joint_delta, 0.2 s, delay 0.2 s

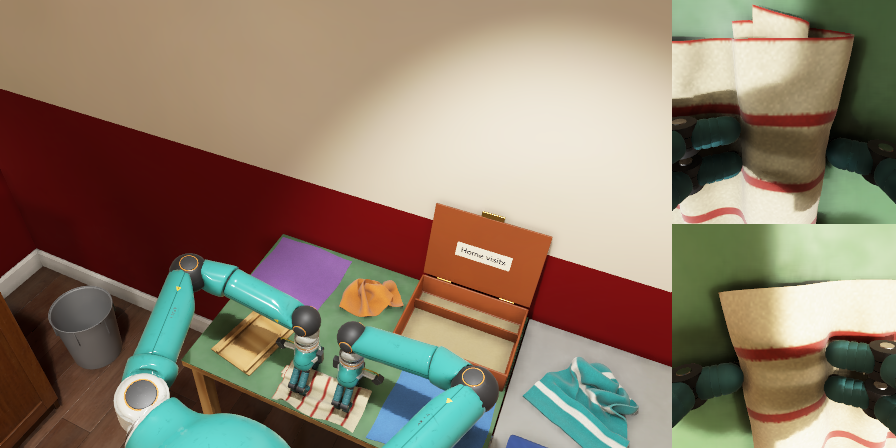R joints 124 58 -87 117 95 -78 -96, 446 -80 2, 0 1 -100, -100 -2 0, 47, tips 0 -32 130, 12 31 131, -12 31 131. L joints 127 51 -89 113 -84 77 89, 444 36 1, 1 0 -100, 100 0 1, 49, tips 0 34 131, 12 -32 131, -12 -32 131. Torso joints 299. Base. Camera -341 -406 1336, 68 32 -66, 43 -90 0

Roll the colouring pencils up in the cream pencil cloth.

R498498499499497501500501t500500500i500500500m500500500 L498499497500496498502493t500496499i500504499m500503499
